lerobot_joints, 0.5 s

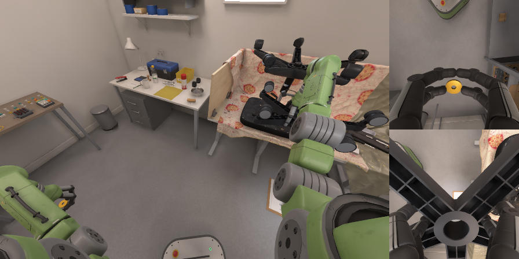R joints 35 66 33 14 120 148 116, 583 -549 1103, 0 1 -100, 86 -51 -1, 118, tips 17 -64 145, 18 70 144, -18 46 146, -18 -40 146. L joints 54 -23 89 46 61 -148 -33, 320 518 928, 0 0 -100, -77 64 0, 0, tips 18 10 130, 18 -3 130, -18 -21 130, -18 21 130. Torso joints 697. Base. Camera 117 -10 1546, 70 -7 -71, -10 -100 0
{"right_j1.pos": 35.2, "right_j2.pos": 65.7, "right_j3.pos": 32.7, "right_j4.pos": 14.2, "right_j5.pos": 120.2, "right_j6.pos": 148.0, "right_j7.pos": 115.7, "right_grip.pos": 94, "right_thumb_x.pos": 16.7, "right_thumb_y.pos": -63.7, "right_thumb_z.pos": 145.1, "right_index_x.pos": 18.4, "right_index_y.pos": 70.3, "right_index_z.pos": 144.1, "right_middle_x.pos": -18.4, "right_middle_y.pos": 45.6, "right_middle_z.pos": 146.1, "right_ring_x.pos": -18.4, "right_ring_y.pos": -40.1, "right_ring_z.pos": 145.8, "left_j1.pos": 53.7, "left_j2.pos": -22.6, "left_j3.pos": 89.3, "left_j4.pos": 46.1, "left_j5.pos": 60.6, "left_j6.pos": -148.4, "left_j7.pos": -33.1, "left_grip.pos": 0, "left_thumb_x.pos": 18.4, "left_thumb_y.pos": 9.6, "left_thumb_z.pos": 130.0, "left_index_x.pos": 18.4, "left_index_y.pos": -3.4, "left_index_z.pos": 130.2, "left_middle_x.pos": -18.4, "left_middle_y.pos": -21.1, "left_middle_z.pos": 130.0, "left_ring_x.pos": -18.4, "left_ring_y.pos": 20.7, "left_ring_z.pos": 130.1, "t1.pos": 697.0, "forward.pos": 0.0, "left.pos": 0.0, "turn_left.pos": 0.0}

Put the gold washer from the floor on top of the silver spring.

{"right_j1.pos": 34.9, "right_j2.pos": 65.5, "right_j3.pos": 33.9, "right_j4.pos": 13.9, "right_j5.pos": 119.0, "right_j6.pos": 148.0, "right_j7.pos": 115.5, "right_grip.pos": 82, "right_thumb_x.pos": 18.8, "right_thumb_y.pos": -2.8, "right_thumb_z.pos": 138.1, "right_index_x.pos": 18.4, "right_index_y.pos": -11.7, "right_index_z.pos": 133.0, "right_middle_x.pos": -18.4, "right_middle_y.pos": -26.5, "right_middle_z.pos": 105.2, "right_ring_x.pos": -18.4, "right_ring_y.pos": 26.8, "right_ring_z.pos": 105.8, "left_j1.pos": 53.7, "left_j2.pos": -22.6, "left_j3.pos": 89.2, "left_j4.pos": 46.2, "left_j5.pos": 60.5, "left_j6.pos": -148.3, "left_j7.pos": -33.2, "left_grip.pos": 0, "left_thumb_x.pos": 18.4, "left_thumb_y.pos": 8.8, "left_thumb_z.pos": 129.6, "left_index_x.pos": 18.4, "left_index_y.pos": -1.4, "left_index_z.pos": 129.2, "left_middle_x.pos": -18.4, "left_middle_y.pos": -19.1, "left_middle_z.pos": 129.0, "left_ring_x.pos": -18.4, "left_ring_y.pos": 18.7, "left_ring_z.pos": 129.1, "t1.pos": 697.5, "forward.pos": -87.4, "left.pos": -0.8, "turn_left.pos": 18.8}
